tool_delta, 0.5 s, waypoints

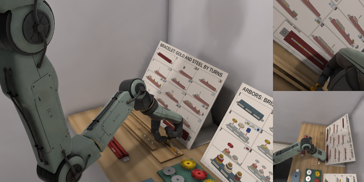R 101 730 1040, 7 99 -13, 92 -1 40, 0, tips 22 45 128, 25 66 130, 8 53 85, -13 48 75. Camera 756, -1 45 89, 100 2 0

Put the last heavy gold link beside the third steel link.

R531421469501497500500t501506497i501495497m500500493r500501495
